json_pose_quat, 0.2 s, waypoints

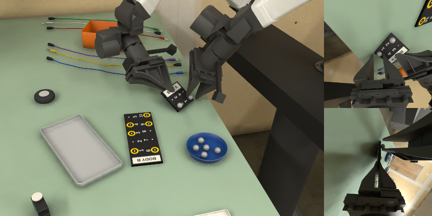R 447 -68 34, -16 86 -49, -25 45 86, 5. L 393 -36 24, 24 -45 -86, 91 -20 36, 26. Camera 777 644 563, -32 -73 -60, -93 38 3
{"right": {"position": [0.447, -0.068, 0.034], "rotation": [0.007, 0.149, -0.850, -0.505], "gripper": 0.005}, "left": {"position": [0.393, -0.036, 0.024], "rotation": [0.262, 0.773, 0.577, -0.039], "gripper": 0.026}}

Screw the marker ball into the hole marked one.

{"right": {"rotation": [0.007, 0.149, -0.851, -0.504], "gripper": 0.000}, "left": {"rotation": [0.250, 0.635, 0.725, -0.093]}}
